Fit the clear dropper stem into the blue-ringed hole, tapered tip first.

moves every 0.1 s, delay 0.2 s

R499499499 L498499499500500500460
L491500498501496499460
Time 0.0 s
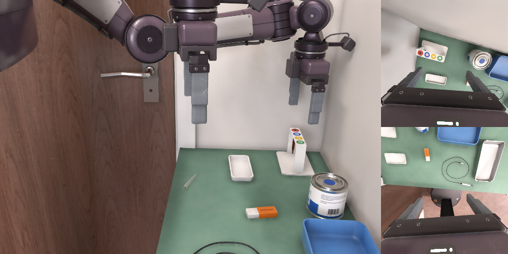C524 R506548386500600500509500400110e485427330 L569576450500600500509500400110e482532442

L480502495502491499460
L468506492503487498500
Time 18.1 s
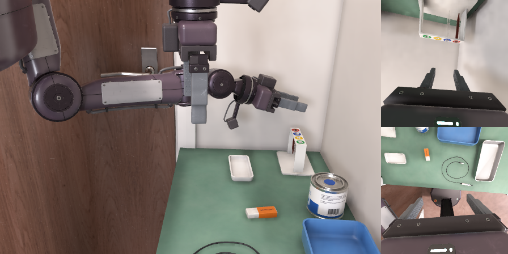C524 R506548386500600500509500400110e485428331 L574575467595528511489500599045e438557426

hold
hold
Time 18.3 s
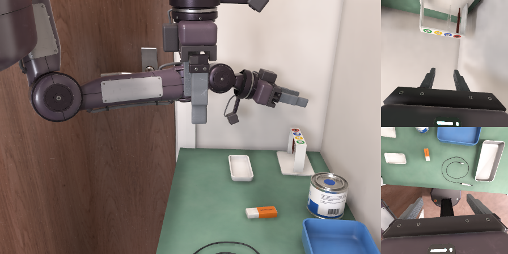C524 R506548386500600500509500400110e485428331 L574573467595529511489500599045e438557426

hold
hold
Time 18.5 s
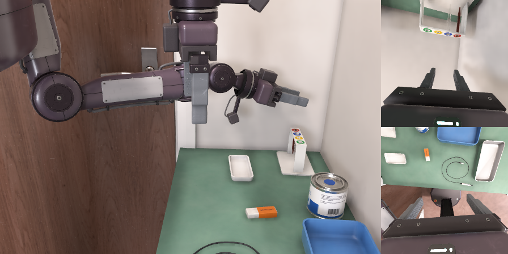C524 R506548386500600500509500400110e485428331 L574573467595528511489500599045e438557426

hold
hold
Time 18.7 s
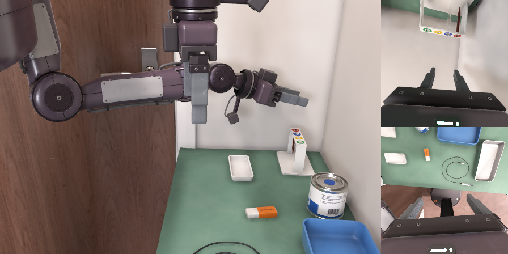C524 R506548386500600500509500400110e485428331 L574573467595528511489500599045e438557426

hold
hold
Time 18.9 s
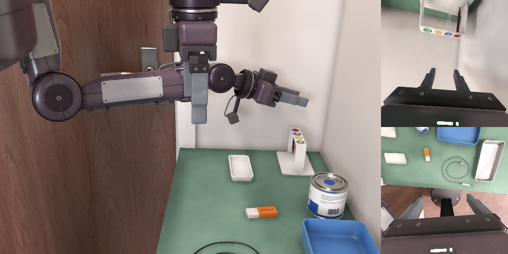C524 R506548386500600500509500400110e485428331 L574573467595528511489500599045e438557426

hold
hold
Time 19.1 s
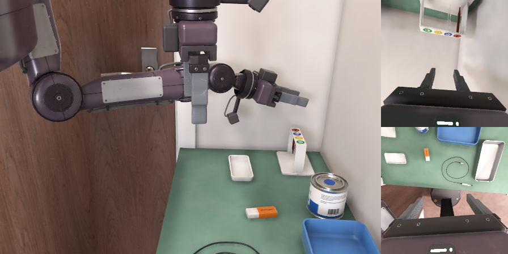C524 R506548386500600500509500400110e485428331 L574573467595528511489500599045e438557426

done
